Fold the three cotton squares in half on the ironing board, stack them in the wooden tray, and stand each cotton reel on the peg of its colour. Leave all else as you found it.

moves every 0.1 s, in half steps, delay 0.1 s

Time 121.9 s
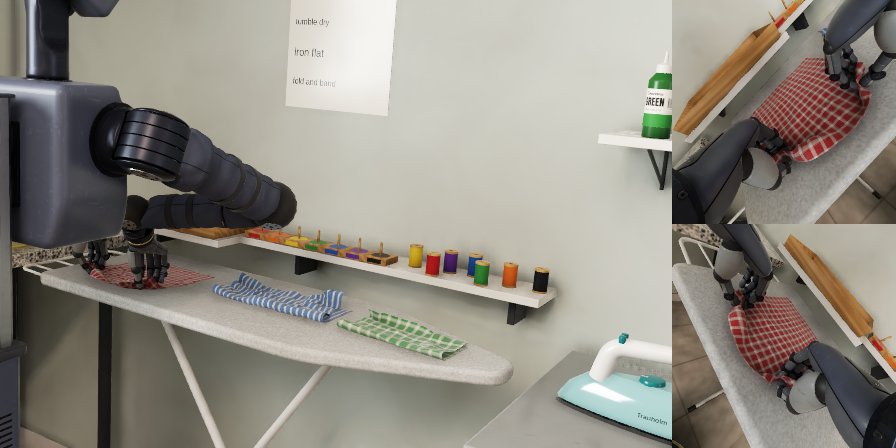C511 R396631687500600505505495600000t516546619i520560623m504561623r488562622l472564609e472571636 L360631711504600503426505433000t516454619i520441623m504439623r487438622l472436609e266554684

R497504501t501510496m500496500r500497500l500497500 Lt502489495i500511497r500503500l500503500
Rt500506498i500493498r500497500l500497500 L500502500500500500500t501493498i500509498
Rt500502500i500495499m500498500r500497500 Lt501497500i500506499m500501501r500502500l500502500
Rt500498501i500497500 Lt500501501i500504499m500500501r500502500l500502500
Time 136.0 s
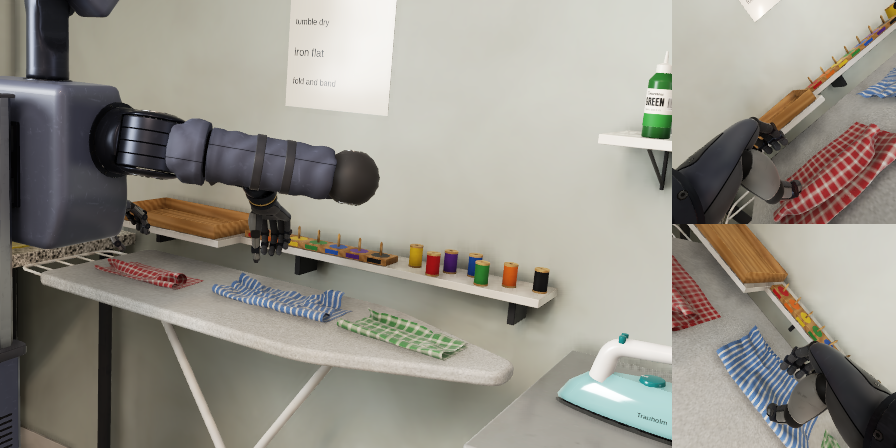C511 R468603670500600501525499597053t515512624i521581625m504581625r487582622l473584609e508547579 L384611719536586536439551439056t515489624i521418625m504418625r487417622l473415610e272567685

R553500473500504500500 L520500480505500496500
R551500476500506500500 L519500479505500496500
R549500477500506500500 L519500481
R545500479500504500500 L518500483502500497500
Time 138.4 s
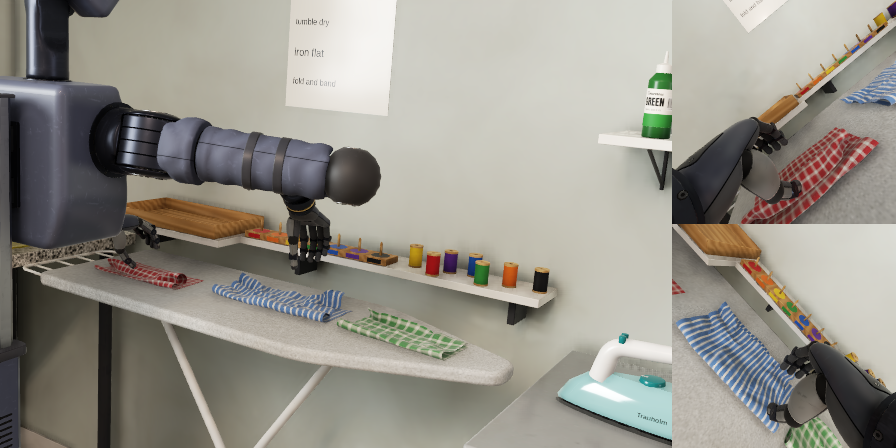C511 R486603661500600502531498595053t515513624i521581625m504581625r487582622l473584609e507544561 L391619712539583540441556441056t515489624i521418625m504418625r487417622l473415610e278579684

L499522497
L498512499
hold
hold
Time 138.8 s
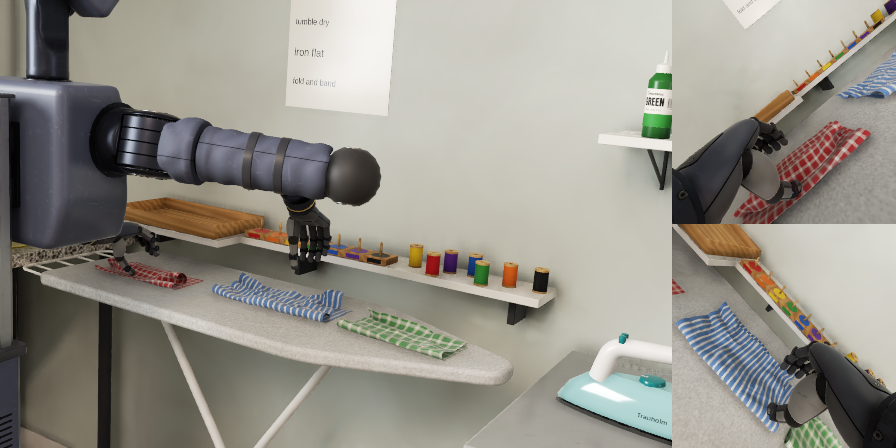C511 R486603661500600502531498595053t515513624i521581625m504581625r487582622l473584609e507544561 L391623712539583540441556441056t515489624i521418625m504418625r487417622l473415610e278581682

hold
L502500504
L505502508
L506502509
L508502510
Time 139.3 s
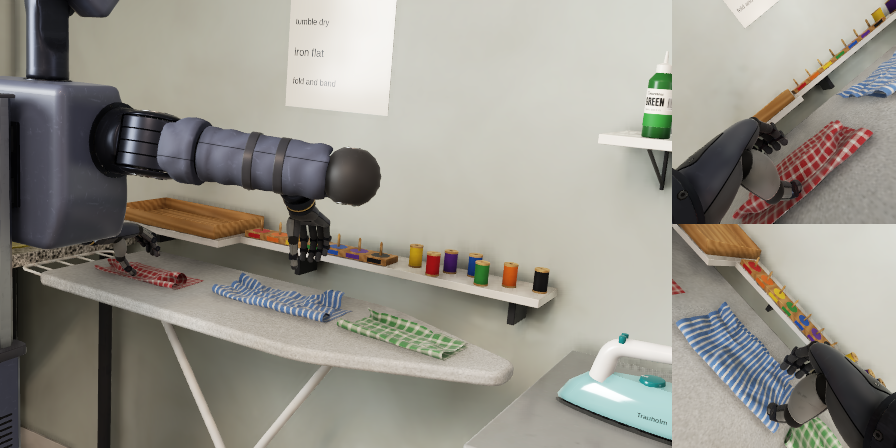C511 R486603661500600502531498595053t515513624i521581625m504581625r487582622l473584609e507544561 L391623713539583539441556441056t515489624i521418625m504418625r487417622l473415610e278581683

L508500513
L507500514
L507500514
L510500514
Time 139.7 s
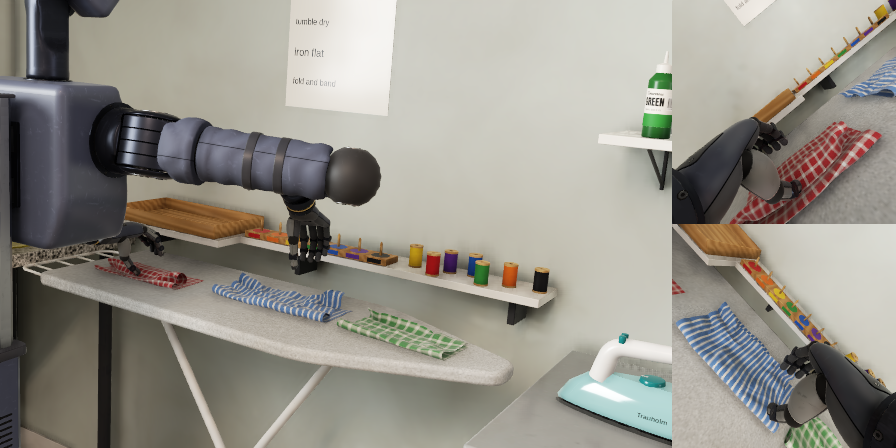C511 R486603661500600502531498595053t515513624i521581625m504581625r487582622l473584609e507544561 L393623716539583539441556441056t515489624i521418625m504418625r487417622l473415610e280582684

L512498515
L511496517
L511494517
L511494517
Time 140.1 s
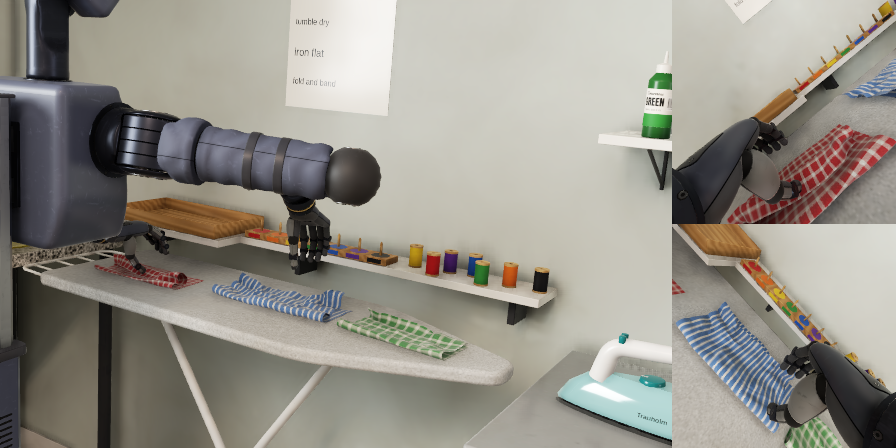C511 R486603661500600502531498595053t515513624i521581625m504581625r487582622l473584609e507544561 L396623719539583539441556441056t515489624i521418625m504418625r487417622l473415610e282582685

L509490515
L509488515
L509486515
L508488513t500498500r500503500l500503500
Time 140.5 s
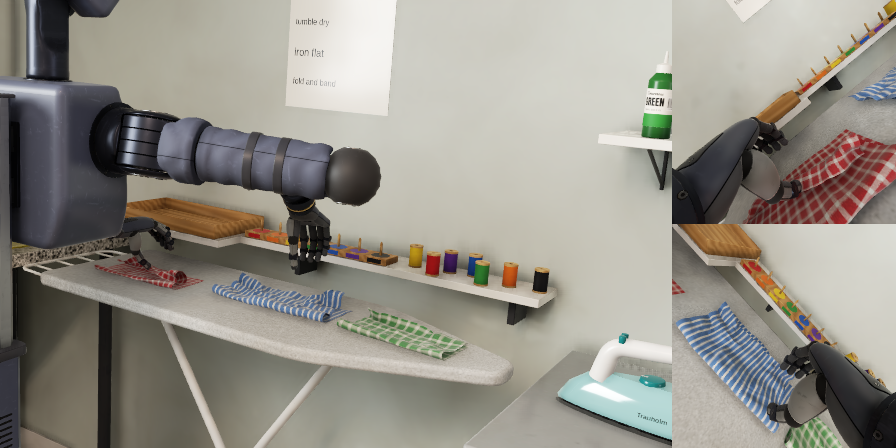C511 R486603661500600502531498595053t515513624i521581625m504581625r487582622l473584609e507544561 L398620723539583539441556441056t515489624i521418625m504418625r487417622l473415610e285582687

L507492512t500494500i500503500m500501500r500506500l500506500
L507496512t500496500m500503500r500503500l500501500e508494510
L507500512t500494500i500504500m500502500r500504500l500503500
L505502510t501485498i500508499m500505499r500504500l500504500
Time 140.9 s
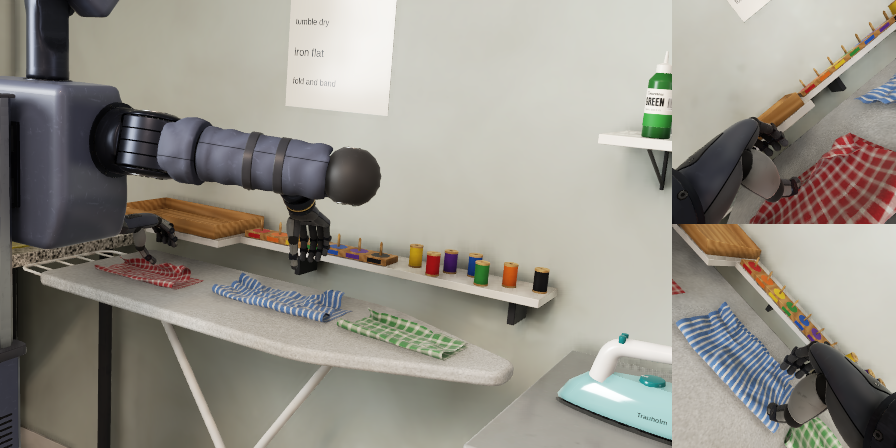C511 R486603661500600502531498595053t515513624i521581625m504581625r487582622l473584609e507544561 L400619725539583539441556441049t515484624i521420625m504420625r487421622l473419610e286581689

L505500508t500498500i500501500m500501500
L505500508t500492499i500505500m500504500r500505500l500505500
L503502507t499506501i500500501r500499500l500499500
L501504506m500502500
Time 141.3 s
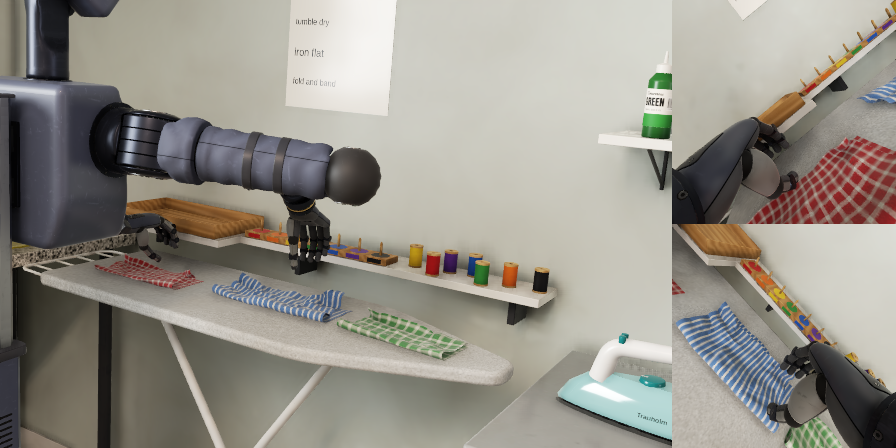C511 R486603661500600502531498595053t515513624i521581625m504581625r487582622l473584609e507544561 L401620727539583539441556441036t515476624i521426625m504424625r487427622l473425610e287581689

hold
hold
hold
L501486491498500503500
L500472481493500507500
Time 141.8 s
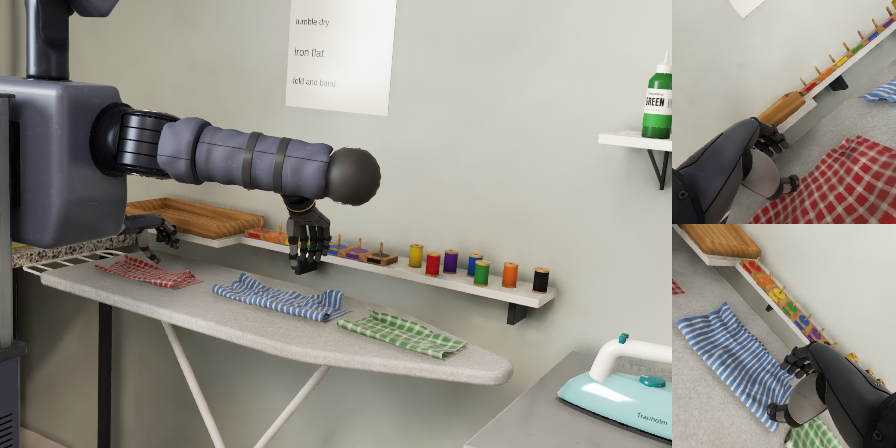C511 R486603661500600502531498595053t515513624i521581625m504581625r487582622l473584609e507544561 L401620728539583539441556441042t515481625i521425626m504425625r487424622l473422610e287581689

L502462475488500511500
L504458469487500513500
L509460468487500513500
L515466467487500513500r500501500l500501500
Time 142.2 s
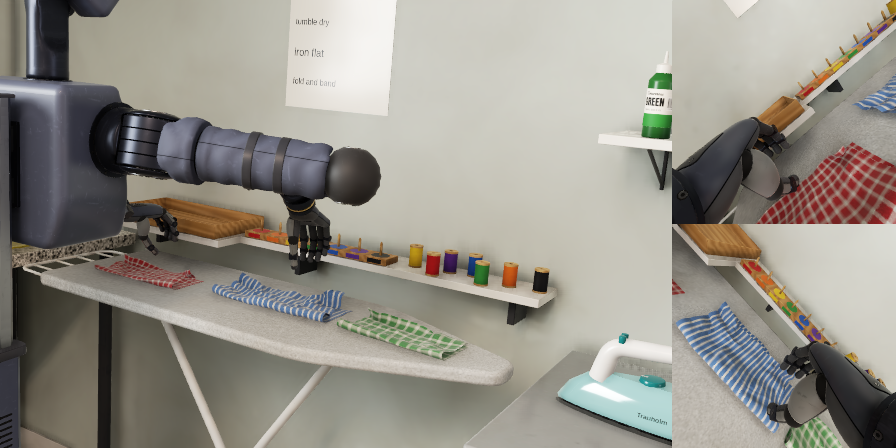C511 R486603661500600502531498595053t515513624i521581625m504581625r487582622l473584609e507544561 L401613722533588533438547437042t515481625i521425626m504425625r487424622l473422610e288577693

L525476469487500513500
L533486471487500513500t500499500i500501500m500501501e554498528
L538492470487500513500r500501500
L542494468487500513500i500502500m500501500r500501500l500502500
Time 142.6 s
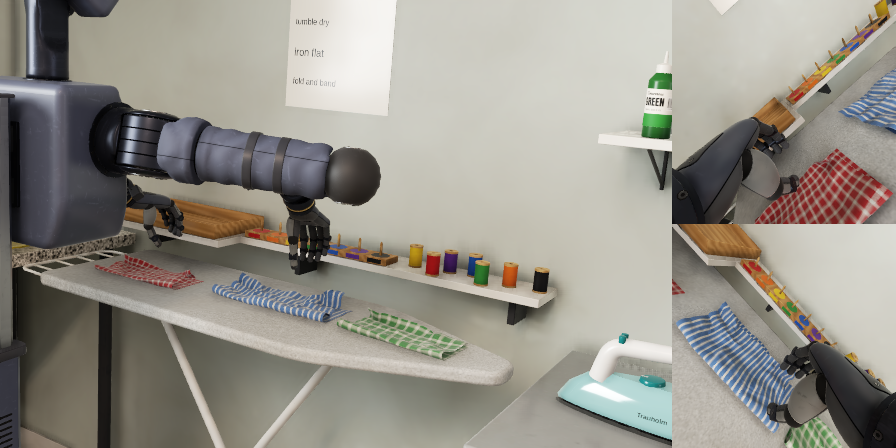C511 R486603661500600502531498595053t515513624i521581625m504581625r487582622l473584609e507544561 L406608715524594524434534433042t515481625i521425626m504425625r487425622l473423610e297576699

L546494466488500511500t500499500m500501500r500501500
L550492463488498511500t500498500i500502500r500502500
L553494463488498511500i500501500m500502500
L557496461491500511500i500501500l500501500e586502511
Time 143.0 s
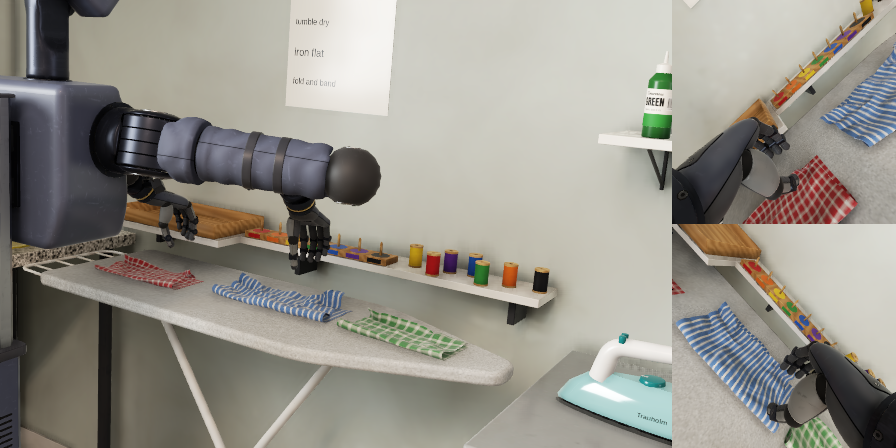C511 R486603661500600502531498595053t515513624i521581625m504581625r487582622l473584609e507544561 L417606706514598514432519430038t515480625i521428626m504426626r487427622l473424610e318579703

L559496460492498509500t500499500
L558496462492498509500t500498500i500501500r500501500l500502500
L558498462493498507500m500501500
L557498463494498506500t500498500i500502500r500501500
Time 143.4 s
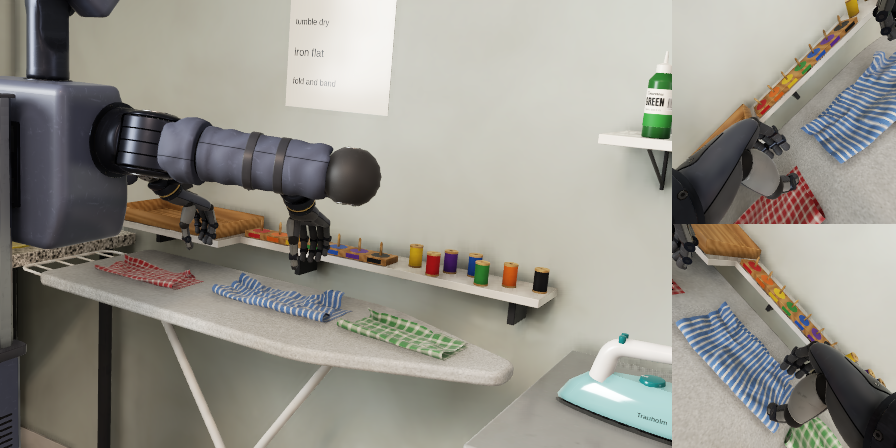C511 R486603661500600502531498595053t515513624i521581625m504581625r487582622l473584609e507544561 L428606698507599508431511428036t515479625i521428626m504428626r487427622l473426610e333579704

L555498467495498504500t500499500i500501500m500501500
L551500469496498502500m500501500r500501500e561496487
L546500473
L537500479499500502500
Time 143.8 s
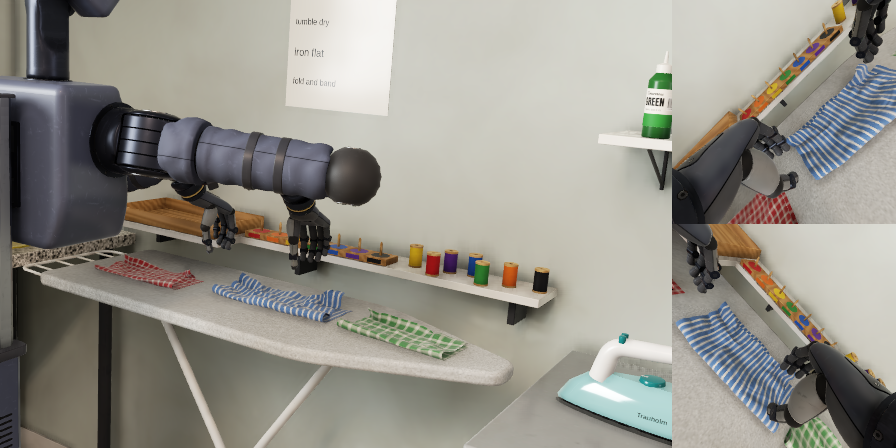C511 R486603661500600502531498595053t515513624i521581625m504581625r487582622l473584609e507544561 L440606690503600504432505427033t515477625i521430626m504429626r487429622l473426610e348579701

L522500488
hold
hold
hold
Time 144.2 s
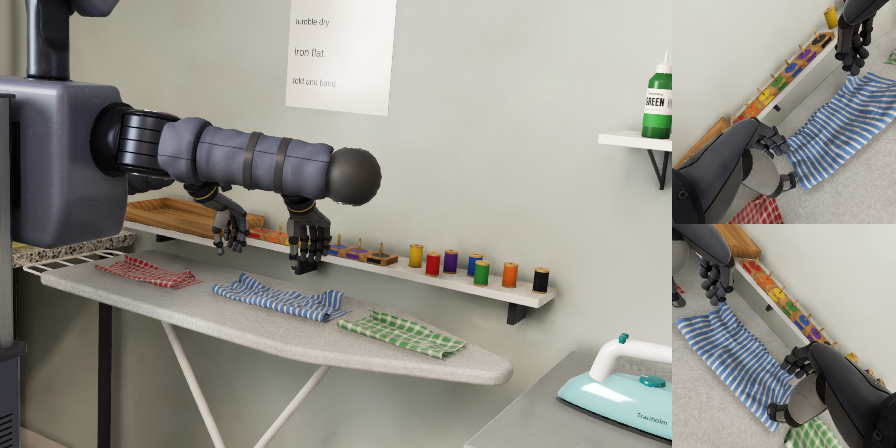C511 R486603661500600502531498595053t515513624i521581625m504581625r487582622l473584609e507544561 L445606687502600504432504427033t515477625i521430626m504429626r487429622l473426610e355579699

hold
R504508493500498500500r500498500l500498500 L501506496498502499500
R508518488501496498500t500507500i500496501m500498500r500495500l500495500 L504512491500504500500
R511526483503494499500t500503500m500497500r500497500l500498500 L506520487500504500500
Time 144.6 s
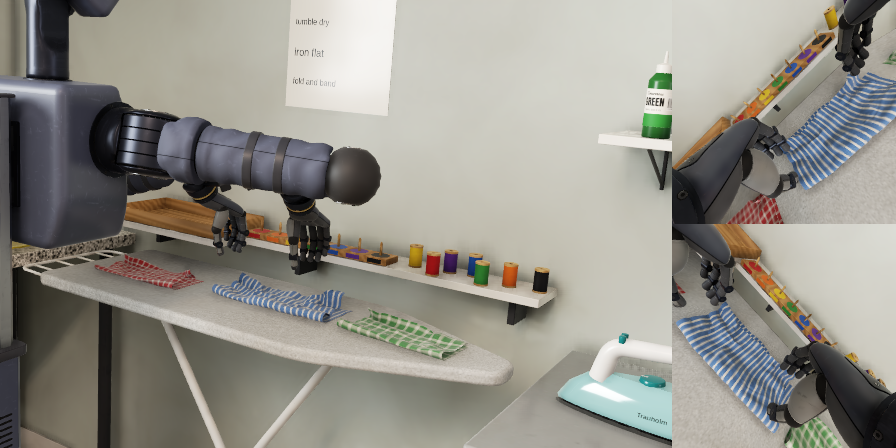C511 R486604660500600502530498595053t515513624i521581625m504581625r487581622l473583609e507544561 L445606687503600503432504427033t515477625i521430626m504429626r487429622l473426610e354579698

R510530480502492501500t500508499i500496500r500495500l500496500 L506524487500504500500
R510536480503492499500t501521496i500489498m500493499l500496500 L504530486500506500500
R511540483501494498500t500503500i500494500m500495500r500494500 L504534486500506500500
R508542488500496500500t500498501m500496500l500496500 L504538491500504500500
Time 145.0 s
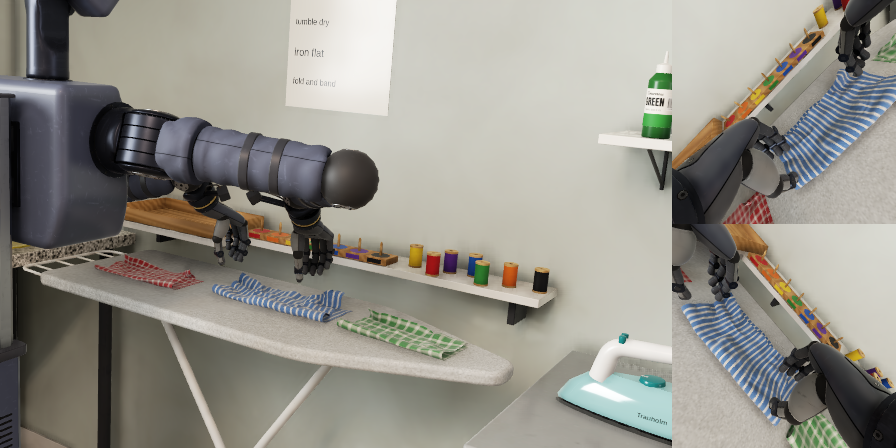C511 R489612656501600504524496597029t516529623i521571625m504575625r487575622l473577609e505545555 L446612684503600503428504430033t515477625i521430626m504429626r487429622l473426610e354583696

R505544492502496501500t499494502i500502501l500496500 L502540494
R502546494t500506499i500497499m500499500 L501540496500502500500e492512495
R499544497t500500501i500499500m500497500l500499500 L500540500e491510496
R499540502t500504499i500497499m500499500 L500542500e492514495
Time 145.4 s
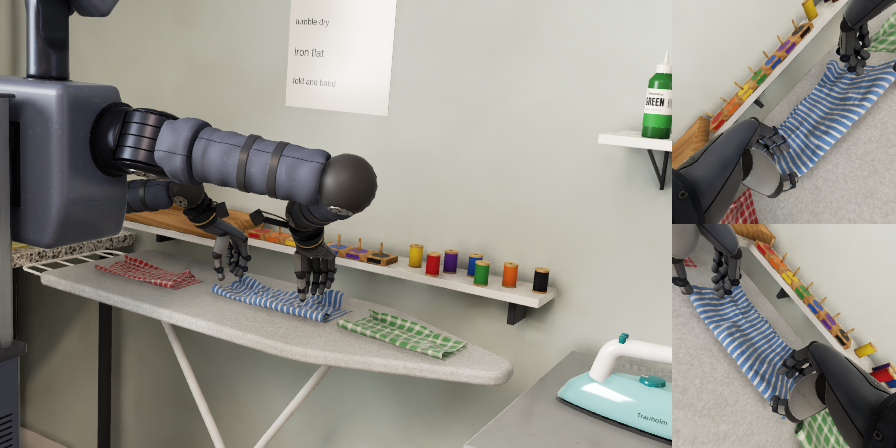C511 R490621654500600504522496597029t515527624i521569625m504573625r487571622l472573609e505548556 L447621682503600503427504432033t515477625i521430626m504429626r487429622l473426610e353586695

R499538502t500497500i500501500m500498500 L500540500
R500534500 L499534502
R499528497t500497501 L498528499
R498516499 L498516499
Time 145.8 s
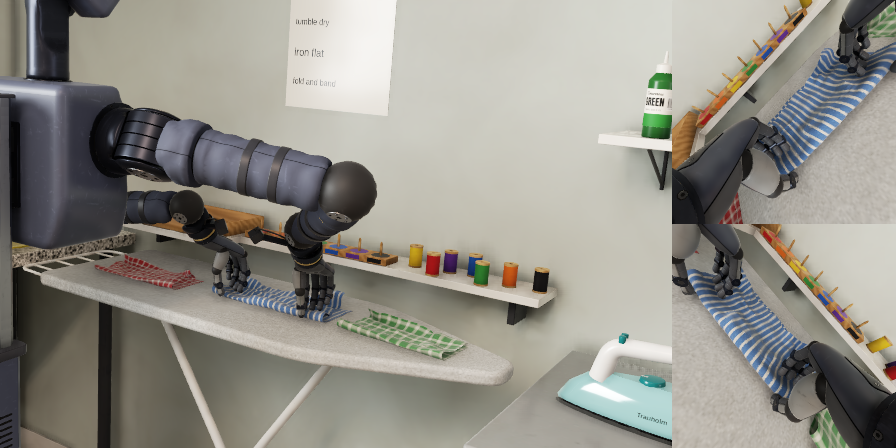C511 R490629655500600504522496597030t515524624i521570625m504570625r487571622l472573609e505551558 L447629683503600503427504432033t515477625i521430626m504429626r487429622l473426610e351589693

hold
Rt501498500
hold
Rt501499500i500501500m500501500r500497500l500498500 Lt501500500i500502500m500501500r500503500l500503500
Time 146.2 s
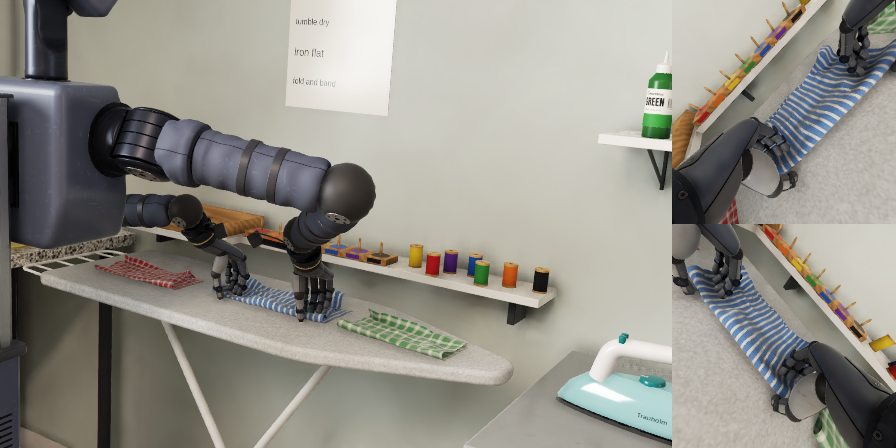C511 R489630654500600504522496597030t514525624i521570625m504570625r487571622l472573609e505551558 L447630682503600503427504432032t515476624i521430626m504429626r487429622l473427610e351589693

R502506501t501505500i500499500m500499500r500494500l500495500 L502506501t501499500i500501500m500502500r500501500l500502500
Rt502513498i500494499m500497499 L502506504t501500500i500502500m500501500r500503500l500503500
R502506504t503524493i500488497m500494498 Lt501494499i500504499m500502499r500506500l500506500
Rt504534486i500482495m500490497l500498500 L504506505t501487497i500507498m500503499
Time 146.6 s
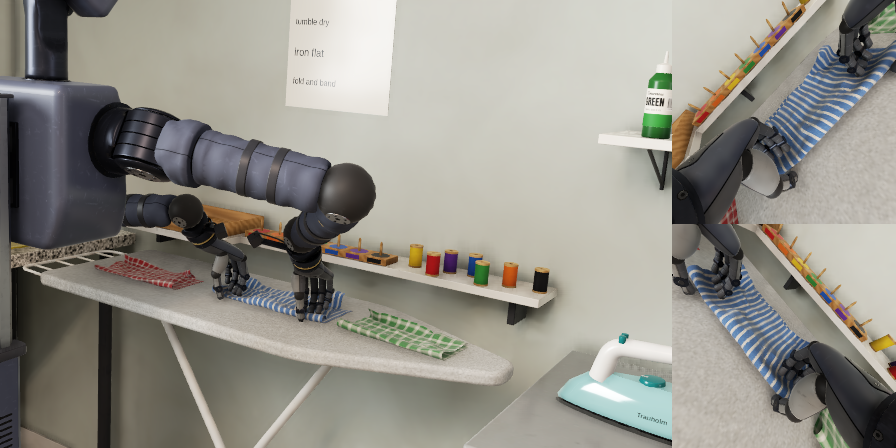C511 R489630654500600504522496597026t514528624i521568625m504569625r487566622l472569609e505551558 L447630682503600503427504432031t514476624i521431626m504431626r487431622l473429610e352589693

R504502505t503526488i499485496m500491498r500498500l500497500 Lt502478494i500511497m500505498
R502500504t502513494i499490497r500497500l500496500 L502504504t502478493i500510497m500506498l500502499
Rt502508497i499491497m500497500r500496500l500496500e502494508 L502502501t503475489i499515495m500508498r500502500l500502500
R502502504t501503500i500492498m500499501r500495500l500496500 L503502502i499512496m500507498r500503500l500503500
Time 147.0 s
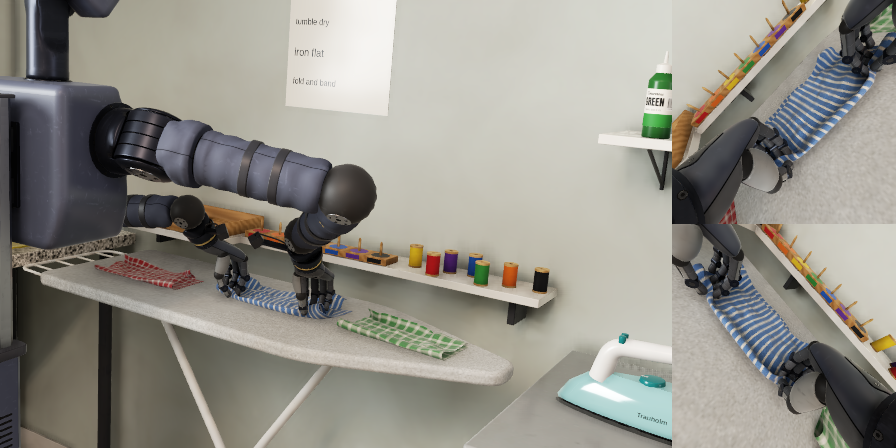C511 R490630655500600504522496597000t516549618i520560623m504559622r487563622l472565609e506550559 L447631683503600503427504432002t516456619i521442623m504437623r487437622l473435609e352589693

Rt501500501i500494499m500500501l500497500 L502500504t502485493m500506499r500504500l500503500
R502502504t501498502m500500501r500497500l500497500 L502500504t502486494i500512496l500504500
Rt500498502i500496499r500498500 L502502504t502488496i500512497r500503500
R502502504l500498500 L502502504t501490496i500511497r500503500l500503500
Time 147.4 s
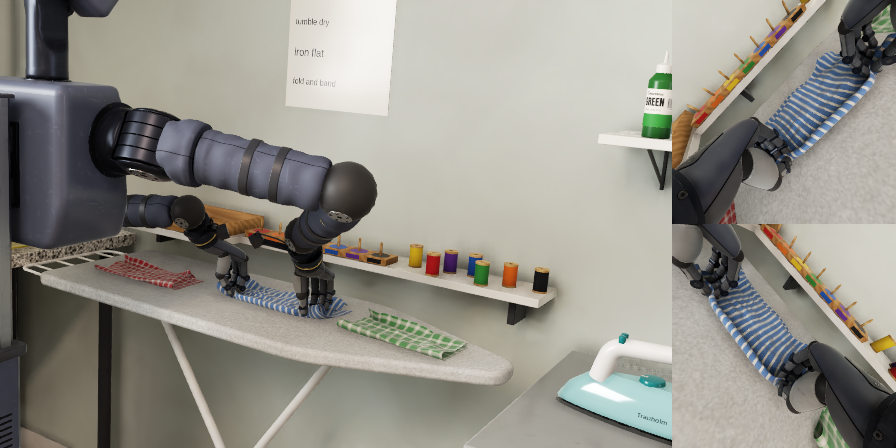C511 R490630656500600505522495597000t516546619i521559624m504559623r487559622l472561609e506550559 L448630683503600503427504432000t516454619i521441624m504441623r487441622l472439609e352589693

Rt501503499i500496499m500499500r500499500 L502502504t501491497m500503500r500503500l500503500
R501502503t501506498i500495499m500498500r500499500 Lt501491497i499510497m500503500r500503500
R501502506t502511496i500492498m500497500l500499500 L503504502l500502500
Rt502515493i499490497m500496499r500499500 L503504502t501487495i499512496m500504499r500502500l500502500
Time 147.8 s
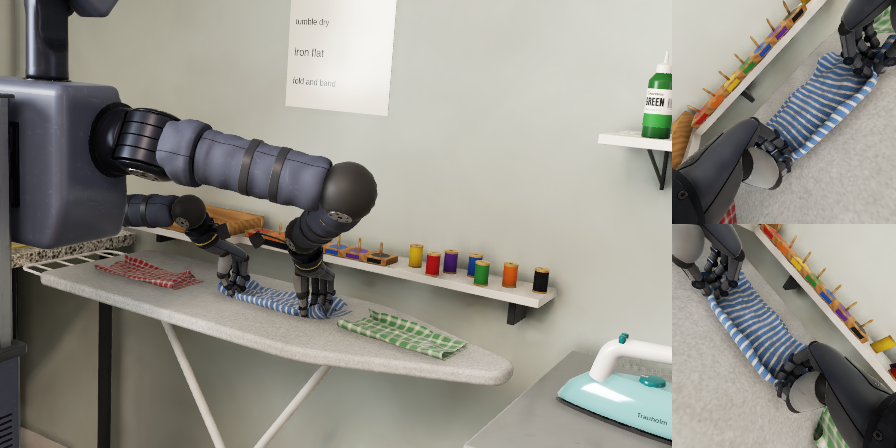C511 R490630656500600504522496597000t516544621i521557624m504558623r487557622l472559609e506550560 L448630684503600503427504432000t517455620i521442625m504443624r487444622l472442609e352588693

R501502506t503519491i499488496m500495499r500498500l500498500 L504504505i499513495
Rt503521489i499486495m500495498 Lt502483492i499515494m501505498
Rt503522488r500498500l501498500 L504504505t502481491i499517494m501506498r500501500l500501500
R502504504t504527485i499483493m501494497r500498500 Lt503476487i500520492m501507497
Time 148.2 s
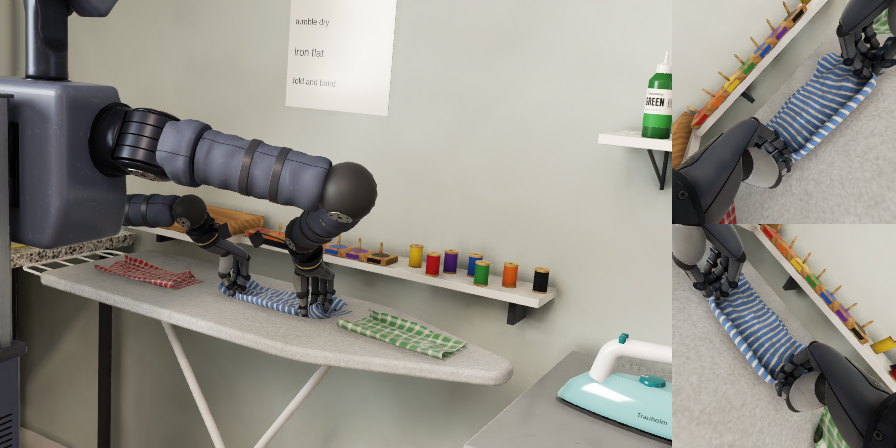C511 R490630657500600504522496597000t515545621i520557624m504555623r487555622l472557609e506550560 L449630684503600503427504432000t516455621i520442625m504444624r487446622l472444609e353588693

R503504507t505530482i499480491m501493497l500498500 L502504504t504472483i500523490m500509496r500501500l500501500
Rt505531482m501492497 L502504504t504470482i498524489m500509496r500502500l500502500
R502504504t505531481 L503504502
Ri496479491r500499500l500499500 Lm501508497
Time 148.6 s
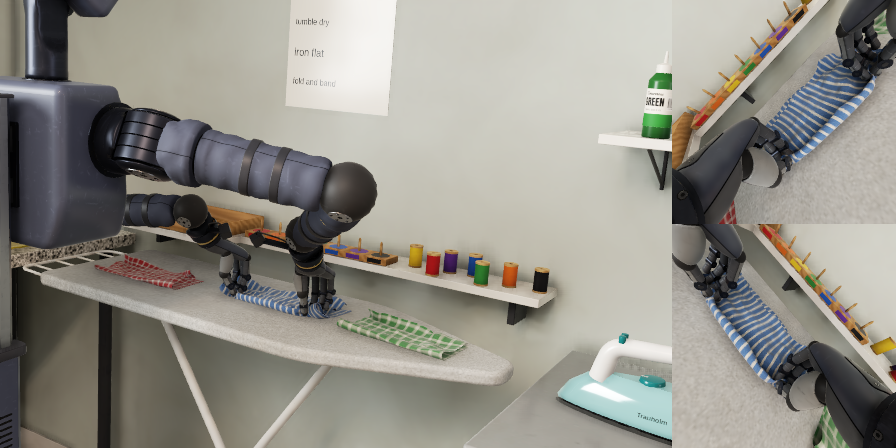C511 R491630658501600505522495597000t517547621i524557625m504553623r487553622l472555610e506551561 L449630684503600503427505432000t516454621i521442625m504446623r487447622l472445609e353588693

Rt504530481m500492496r500498500 Lt504470482i498525489r500501500l500501500
Ri497478490 Lm501509496
Rt506530481l500499500 Lt504469481r500501500l500501500
Li499526488r500501500
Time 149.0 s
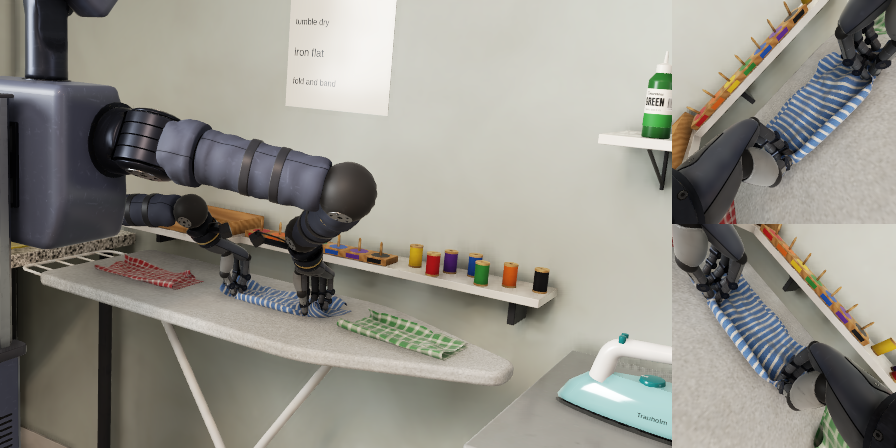C511 R490630658500600505522495597000t514547621i518557625m503553623r487552622l472554610e506551561 L449630685503600503427505432000t516454621i521442626m504447624r487449622l472447609e353588693

L501506503m501509496r500501500l500501500
R502504501498500499500
R502500501 L502500501
R502496501i500477489 L502496501
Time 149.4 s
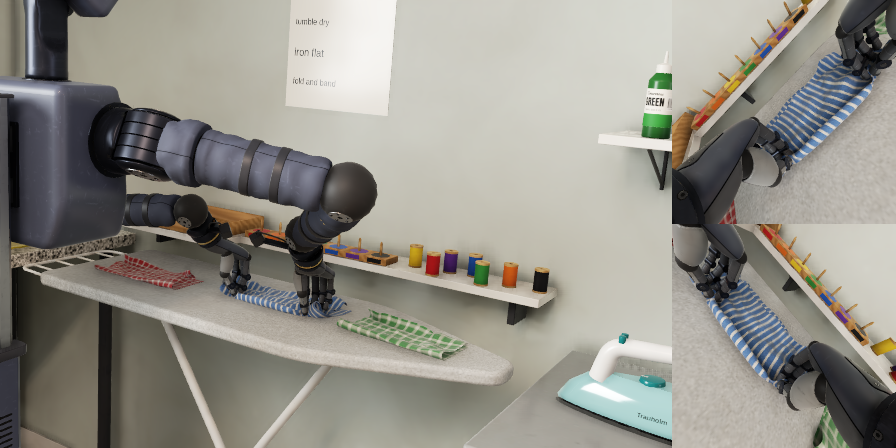C511 R490630658501600504522495597000t515547621i519558625m503553623r487551622l472553610e506551561 L449630685503600503427505432000t516454621i521442626m505447624r487450622l472448609e353588693

R502488501 L502490501
R502482501 L500484500
R500480500t504530481 L500480500
R498480499t504530481r500499500 L500480500
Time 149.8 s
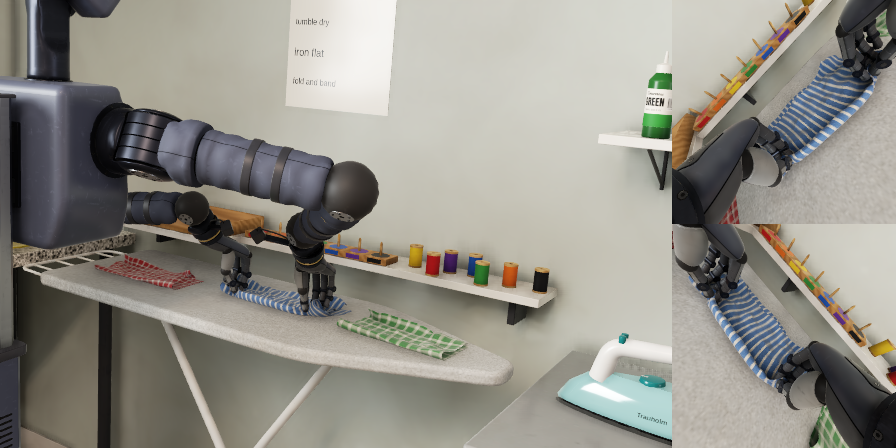C511 R491627658501600504522496597000t517548621i523557625m503552623r487551622l472553610e506549560 L449628685503600503427504432000t516454621i521442626m505447624r487450622l472448609e353587694

R499480502 L500480500
R501480503 L500478500
R500480500 L500478500e505486508
R500480500 L500480500
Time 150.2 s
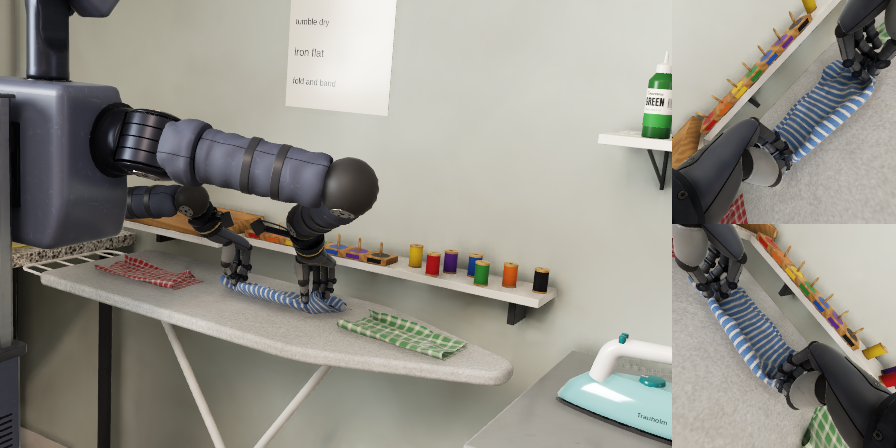C511 R491623658501600504522496597000t517548621i523558625m503552623r487551622l472553610e506548560 L449624685503600503427504432000t516454621i521442626m505447624r487450622l472448609e354586694

R500482500 L500482500
R500484500 L502484501
R499486502 L500486500
R499488502 L500490500
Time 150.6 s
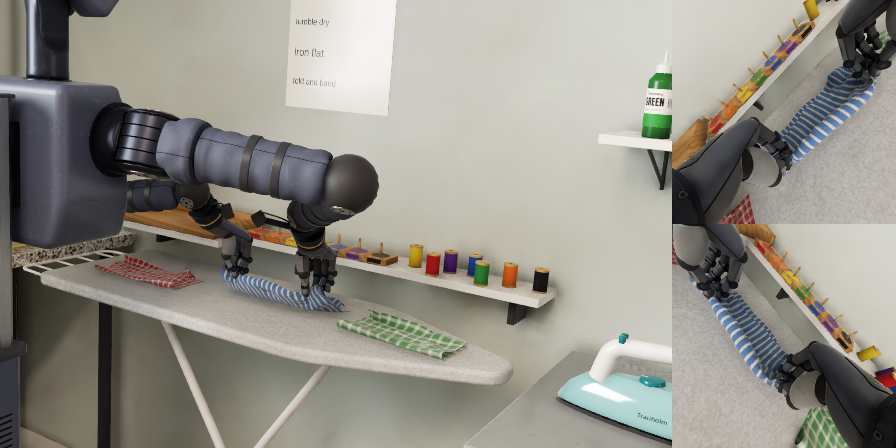C511 R491620658501600504522496597000t517548621i523558625m503552623r487551622l472553610e506547559 L450619685503600503427504432000t516454621i521442626m505447624r487450622l472448609e355584695

R500492500 L500494500
hold
R500500500
hold
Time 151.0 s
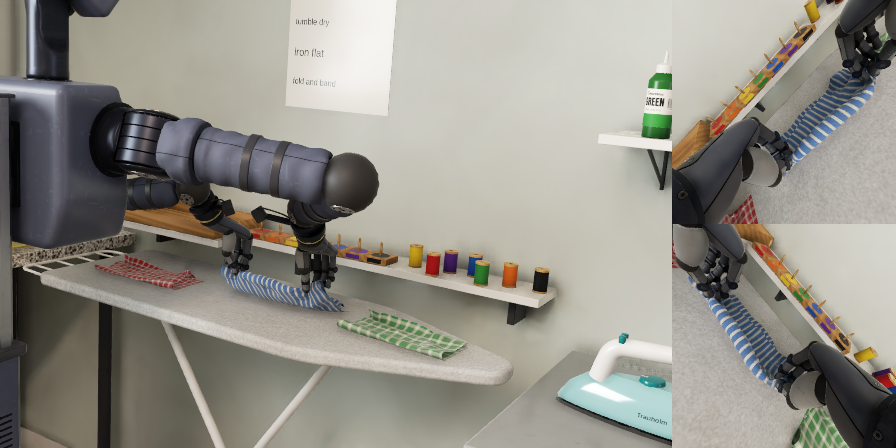C511 R491618658501600504522496597000t517548621i523558625m503552623r487551622l472553610e506546558 L450618685503600503427504432000t516454621i521442626m505447624r487450622l472448609e355583696

L500498500
R500490500 L500490500
R502480501 L499482502
R501474503 L501474503
R501472503 L501470503
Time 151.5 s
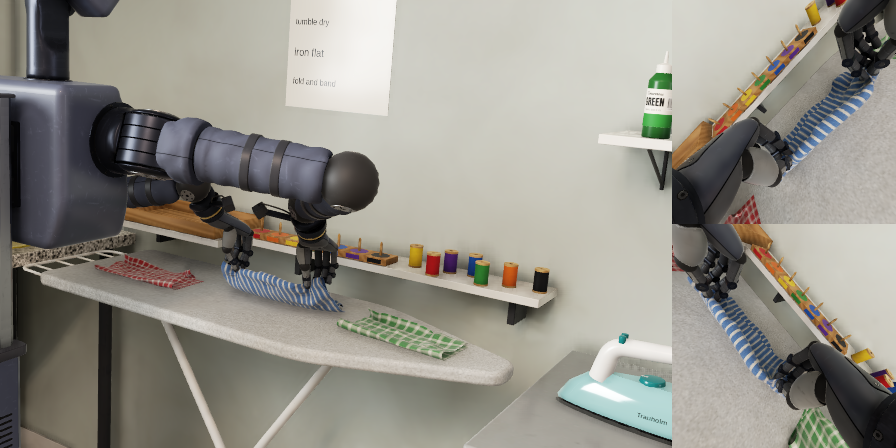C511 R491614659501600504522496597000t517548621i523558625m503552623r487551622l472553610e506546558 L450614685503600503427504432000t516454621i521442626m505447624r487450622l472448609e356582696

R501466503 L502466501
R502462504 L502464501
R503460502 L502460504
R502458501 L501458503e508478510
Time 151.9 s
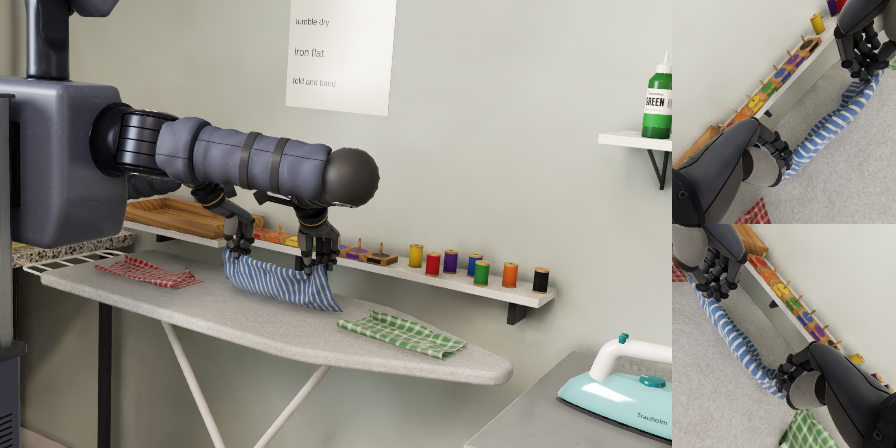C511 R491606659501600504522496597000t517548621i523558625m503552623r487551622l472553610e506544557 L450606686503600503427504432000t516454621i521442626m505447624r487450622l472448609e358579697

R501458503 L501458503e510474511
R499456504 L501456503
R501454503 L501454503
R501454503 L501452503
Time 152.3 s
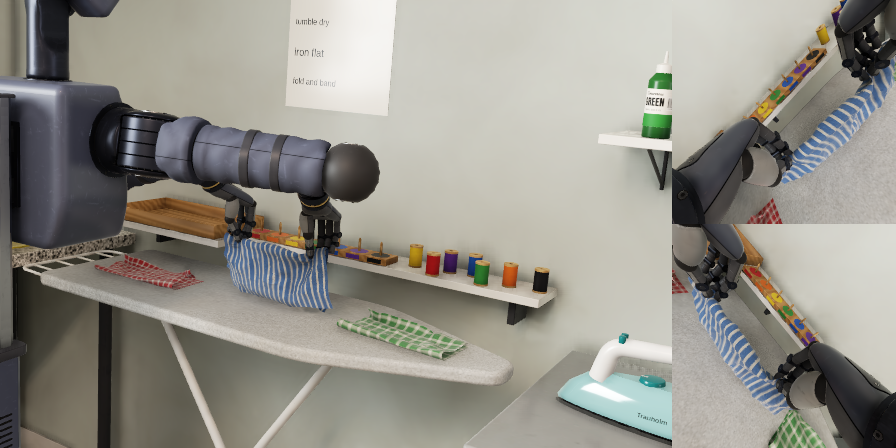C511 R492598660501600504522496597000t517548621i523558625m503552623r487551622l472553610e506542556 L450598687503600503427504432000t516454621i521442626m505447624r487450622l472448609e359575699

R498454503 L499452502
R495452504 L496452502
R494452506501500498500 L494454506501500498500
R493454507 L492454509e498460518
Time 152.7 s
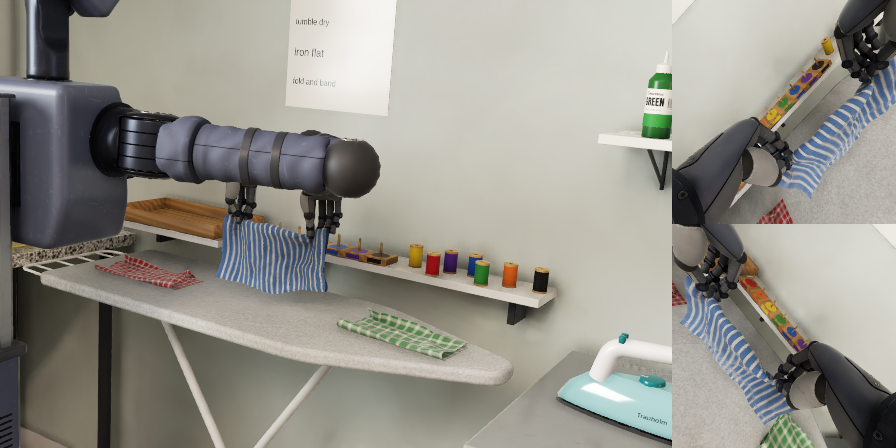C511 R491588661501600504522496597000t517548621i523558625m503552623r487551622l472553610e506540556 L450588687503600503427504432000t516454621i521442626m505447624r487450622l472448609e361570700

R489454510503500499500 L489454510503500499500e491446525
R487454513504500498500 L488454511504500498500e489442524
R487456513 L487456513504500498500e486444522
R485458512502500497500 L484458513503500499500e487456516
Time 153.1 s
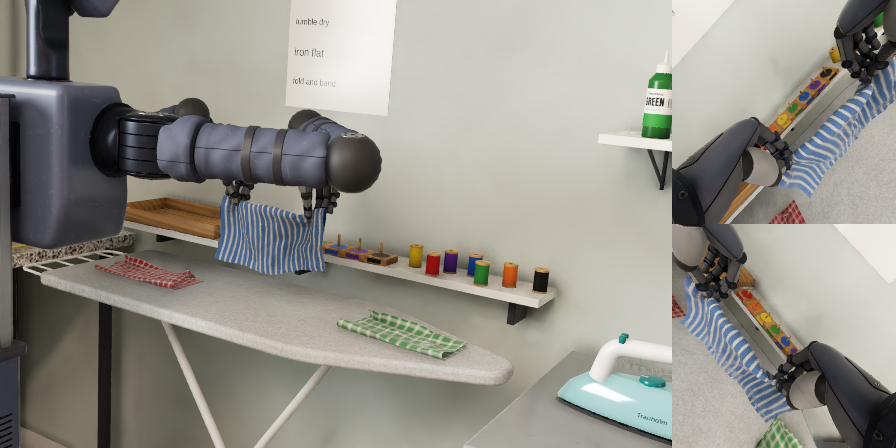C511 R489576663503600506522493597000t517548621i523558625m503552623r487551622l472553610e507538560 L448576690505600506427508432000t516454621i521442626m505447624r487450622l472448609e359557706

R484460513504500498500 L484460513503500499500e483460515
R483462515504500498500 L484462513504500498500e480454516
R482464512502500497500 L482464512504500498500e480462513
R482466512502500497500 L482466512504500498500
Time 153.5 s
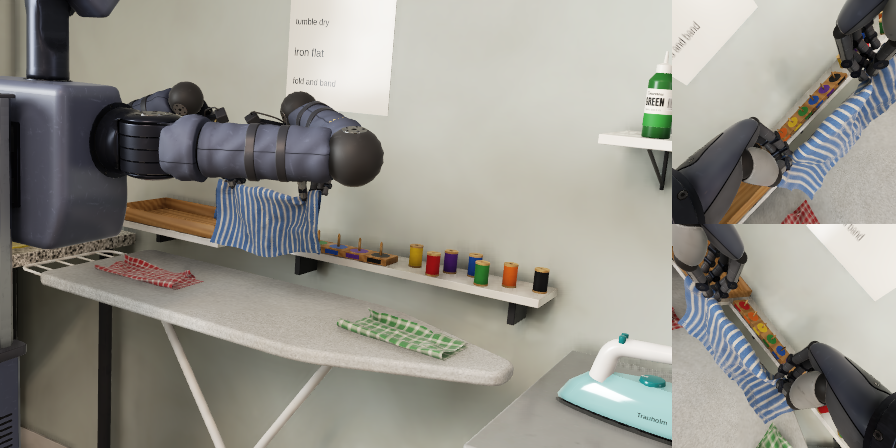C511 R486569666505600509522491597000t517548621i523558625m503552623r487551622l472553610e507536563 L445569693506599508427510432000t516454621i521442626m505447624r487450622l472448609e356550708

R484470513504500498500 L485470512
R487472513504500498500 L487472513503500499500
R489476510504500498500e499486516 L489476510503500499500
R490482508 L490482508503500499500
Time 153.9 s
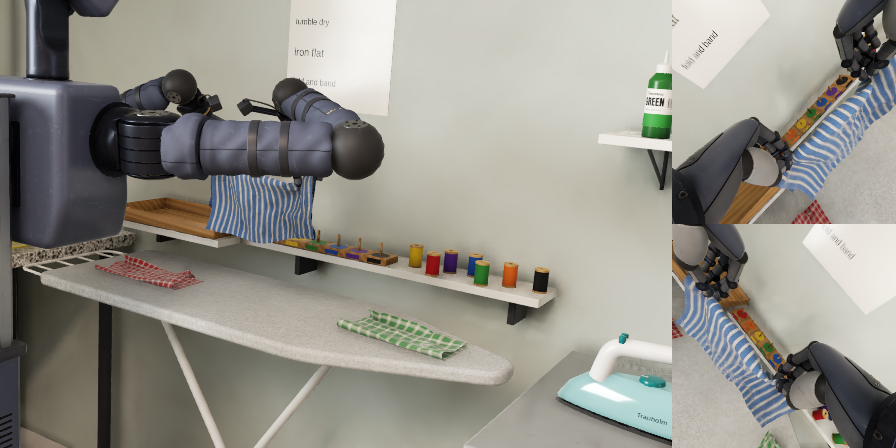C511 R482562669507599511521488597000t517548621i523558625m503552623r487551622l472553610e508534567 L441562695507599511427512432000t516454621i521442626m505447624r487450622l472448609e353545710

R493488503501500498500i496477489 L492488505
R497496501
hold
hold
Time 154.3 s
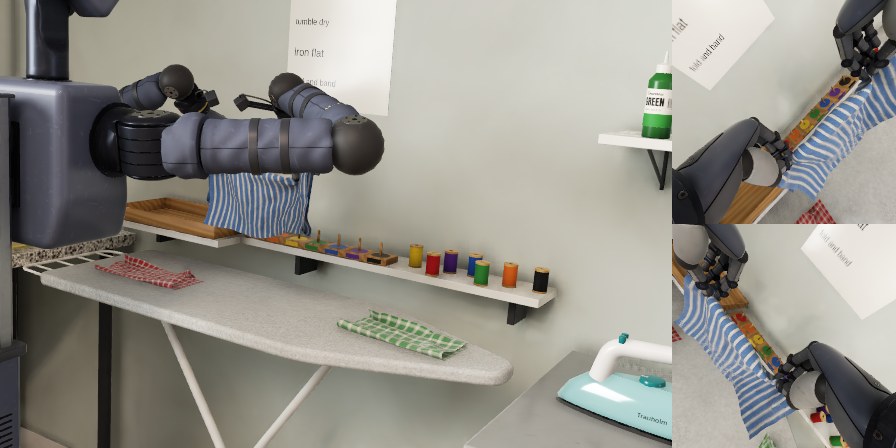C511 R481560670508599512521487597000t517548621i523558625m503552623r487551622l472553610e508533569 L440560696507599511427513432000t516454621i521442626m505447624r487450622l472448609e352544710

hold
hold
L500500500
hold
